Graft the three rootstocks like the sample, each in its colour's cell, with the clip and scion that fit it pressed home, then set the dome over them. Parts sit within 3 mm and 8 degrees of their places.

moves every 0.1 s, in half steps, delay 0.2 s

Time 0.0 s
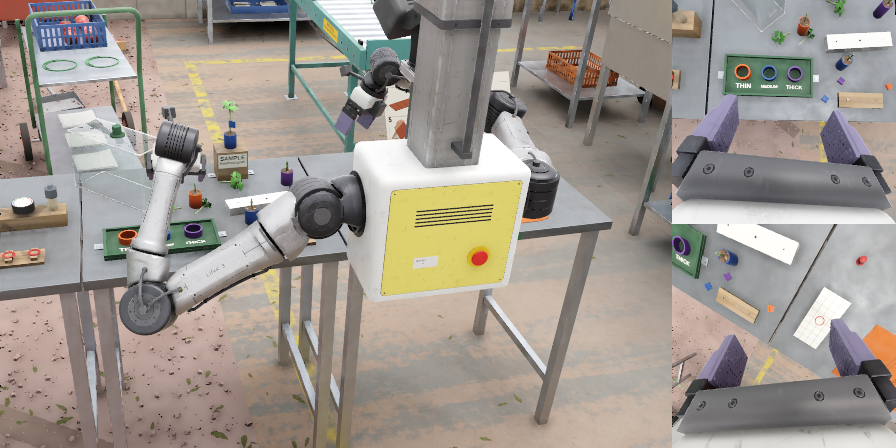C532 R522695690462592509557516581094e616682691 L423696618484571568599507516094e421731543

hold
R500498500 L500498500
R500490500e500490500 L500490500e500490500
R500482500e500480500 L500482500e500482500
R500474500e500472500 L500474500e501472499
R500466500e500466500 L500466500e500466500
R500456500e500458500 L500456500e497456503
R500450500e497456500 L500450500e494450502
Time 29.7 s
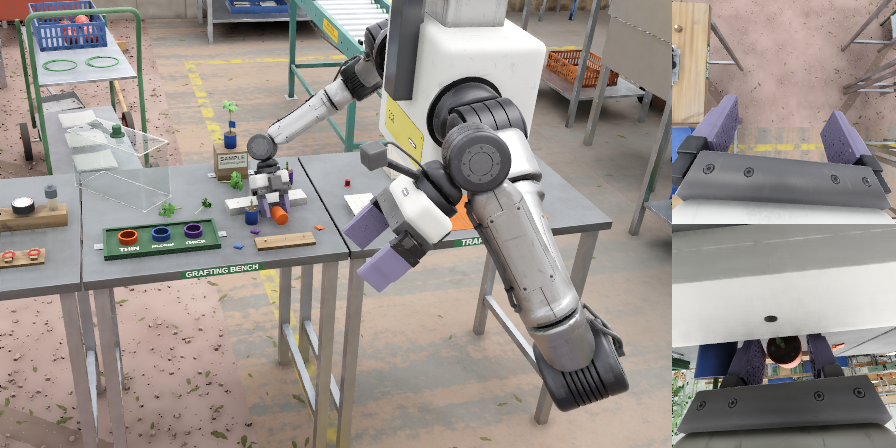C532 R475758683524587456588500548038e529668709 L512630438431571486487507599094e587666435

hold
R500496500
R500478500500500500497
R497458500500504500500
R493448493504514502500
R488446481508528503500
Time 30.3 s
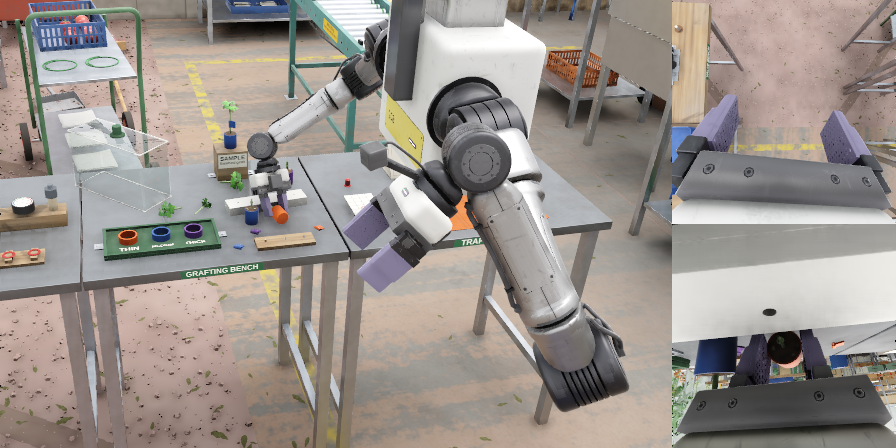C532 R475754682523587456588500548035e530664711 L512630438431571486487507599094e587666435

R482444468511544504500
R474444462515556505500
R471444459518560503500e503456516
R471448459518562500500
R473456463517564498500
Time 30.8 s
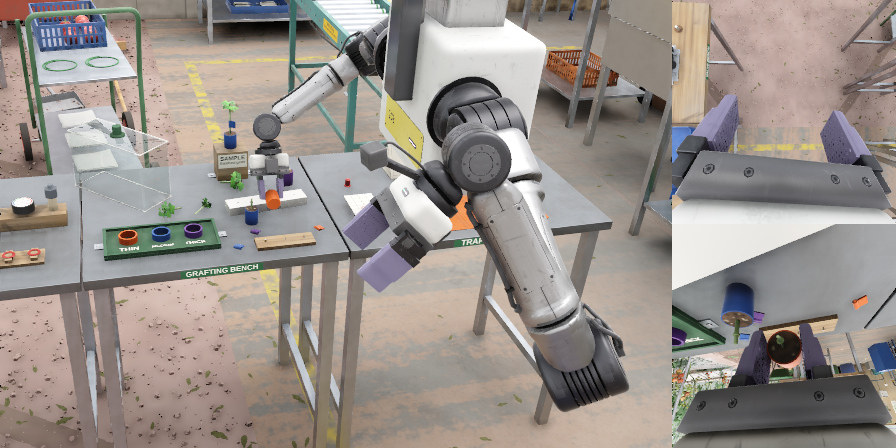C532 R471739675505592461599500512035e532649717 L512630438431571486487507599094e587666435

R472464469516564497500
R469472474516562494500
R467478478517562493500
R467484481516562491500e480548480
R468490482513564488500e479560473
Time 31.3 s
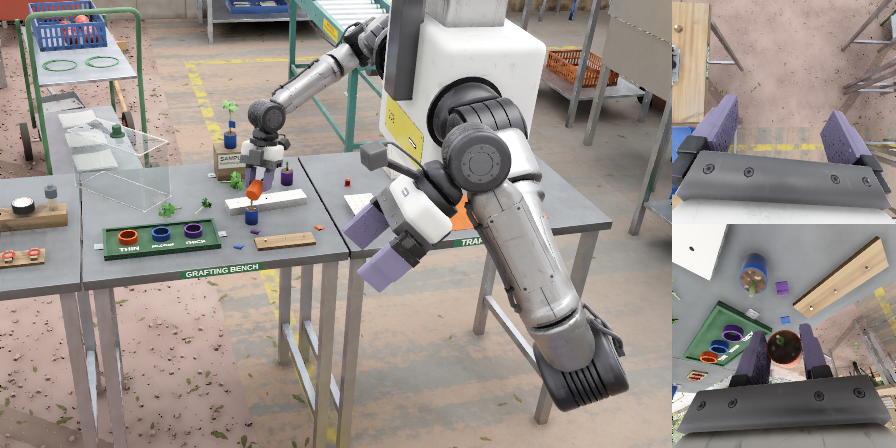C532 R462729666490597480589500455035e528650717 L512630438431571486487507599094e587666435

R467494484512564487500e472564469
R467496487511562485500e468564464
R467498487510562484500
R468500485508562482500
R467502487505560482500
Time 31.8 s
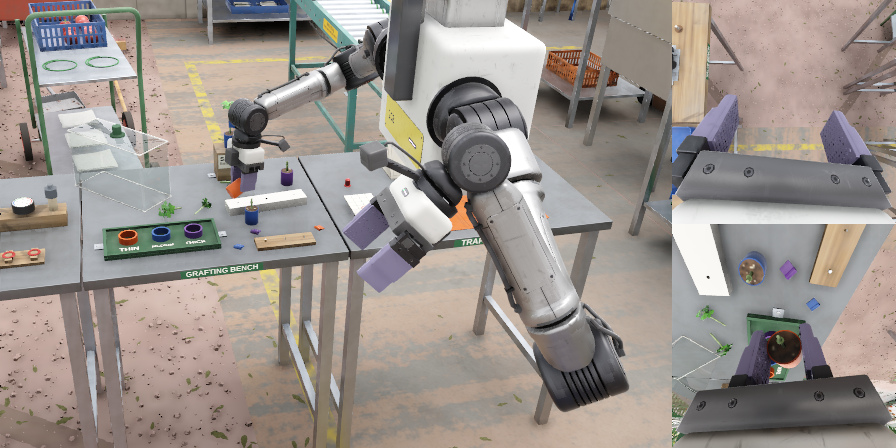C532 R453726662496600497548500412035e521667708 L512630438431571485487507599094e587666435

R468504488503562482500
R468504488503562482500
R467506487500562482500
R464508486497562481500
R464510486495562483500e461516468
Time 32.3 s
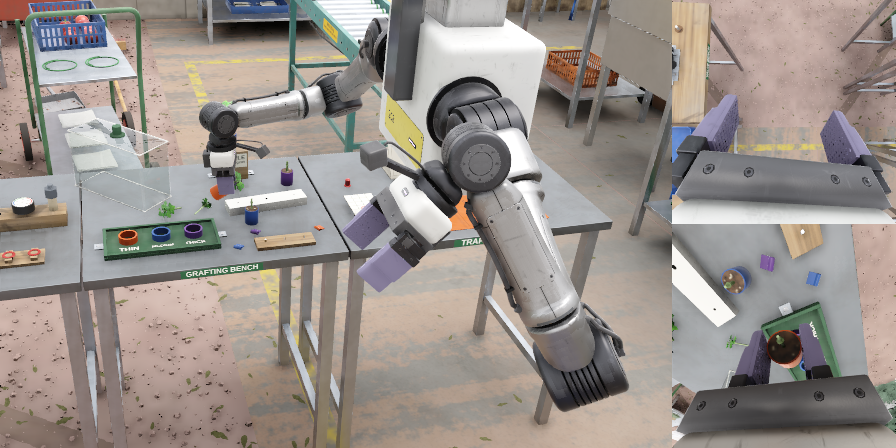C532 R444727659513599499491500400035e510680695 L512630438431571485487507599094e587666435

R464508486494560484500e463508474
R462508488491560484500e469506477
R463508485488562487500e473504481
R463508485487562488500e480510478
R461508486487562488500
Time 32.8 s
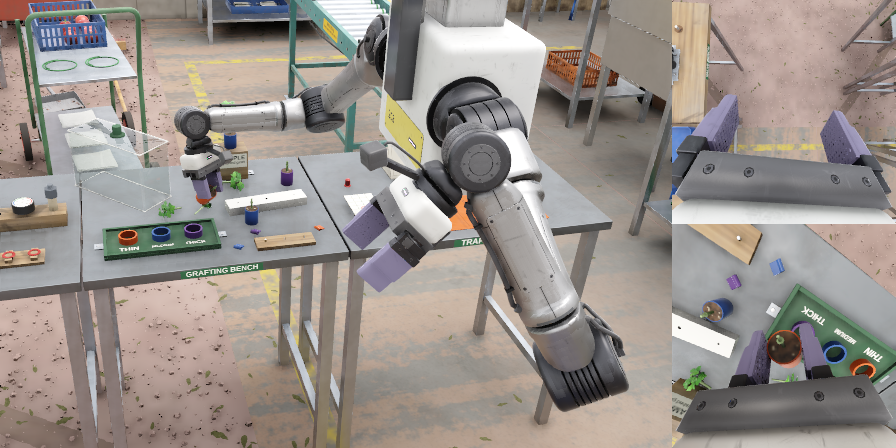C532 R433730654524595478432500426035e501683687 L512630438431571485487507599094e587666435

R460508485485562489500
R459508483483562493500
R458508486483562496500
R457508487482560497500
R457508487480560499500
